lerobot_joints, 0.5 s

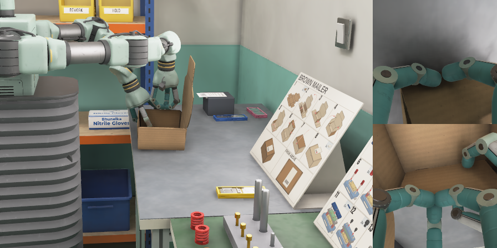R joints 89 -18 -92 47 -115 95 84, 532 199 836, 1 16 -99, -66 74 11, 0, tips 0 -8 133, 7 4 134, -6 3 134. L joints 92 50 -116 125 -151 77 93, 482 227 766, 41 -3 -91, 82 46 35, 13, tips 0 18 131, 1 0 131, -21 -12 132. Torso joints 268. Base. Camera 214 -1595 1288, 21 94 -27, 98 -21 2
{"right_j1.pos": 88.5, "right_j2.pos": -17.6, "right_j3.pos": -92.0, "right_j4.pos": 47.1, "right_j5.pos": -115.4, "right_j6.pos": 95.0, "right_j7.pos": 84.1, "right_grip.pos": 0, "right_thumb_x.pos": 0.0, "right_thumb_y.pos": -8.2, "right_thumb_z.pos": 133.0, "right_index_x.pos": 6.6, "right_index_y.pos": 3.5, "right_index_z.pos": 134.1, "right_middle_x.pos": -6.3, "right_middle_y.pos": 2.8, "right_middle_z.pos": 134.2, "left_j1.pos": 91.9, "left_j2.pos": 49.6, "left_j3.pos": -116.0, "left_j4.pos": 125.2, "left_j5.pos": -151.3, "left_j6.pos": 76.7, "left_j7.pos": 93.3, "left_grip.pos": 9, "left_thumb_x.pos": 0.0, "left_thumb_y.pos": 17.8, "left_thumb_z.pos": 130.9, "left_index_x.pos": 1.5, "left_index_y.pos": 0.0, "left_index_z.pos": 130.7, "left_middle_x.pos": -20.5, "left_middle_y.pos": -12.2, "left_middle_z.pos": 131.8, "t1.pos": 267.7, "forward.pos": 0.0, "left.pos": 0.0, "turn_left.pos": 0.0}

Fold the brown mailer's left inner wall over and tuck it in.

{"right_j1.pos": 88.5, "right_j2.pos": -17.5, "right_j3.pos": -92.0, "right_j4.pos": 47.2, "right_j5.pos": -115.4, "right_j6.pos": 95.0, "right_j7.pos": 84.1, "right_grip.pos": 0, "right_thumb_x.pos": 0.0, "right_thumb_y.pos": -5.5, "right_thumb_z.pos": 131.0, "right_index_x.pos": 0.8, "right_index_y.pos": 0.9, "right_index_z.pos": 130.1, "right_middle_x.pos": -0.3, "right_middle_y.pos": 0.3, "right_middle_z.pos": 130.2, "left_j1.pos": 91.9, "left_j2.pos": 49.6, "left_j3.pos": -116.0, "left_j4.pos": 125.2, "left_j5.pos": -151.3, "left_j6.pos": 76.7, "left_j7.pos": 93.3, "left_grip.pos": 0, "left_thumb_x.pos": 0.0, "left_thumb_y.pos": 8.0, "left_thumb_z.pos": 126.3, "left_index_x.pos": -11.8, "left_index_y.pos": 5.2, "left_index_z.pos": 120.1, "left_middle_x.pos": -6.0, "left_middle_y.pos": -3.9, "left_middle_z.pos": 123.3, "t1.pos": 267.7, "forward.pos": 0.0, "left.pos": 0.0, "turn_left.pos": 0.0}
